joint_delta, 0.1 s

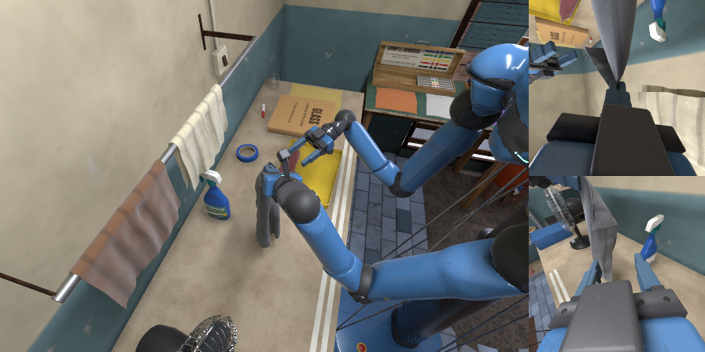R joints 22 4 125 67 -87 -51, 526 -178 1159, 62 74 -27, 77 -63 6, 62. L joints -7 28 122 43 -94 144, 586 4 1260, 52 -74 -43, 86 47 22, 4. Torso joints 742. Base. Camera 456 525 1845, 18 -64 -75, -97 -25 -1

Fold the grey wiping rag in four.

R469463551450571558495 L484499501457516520502 B500500500
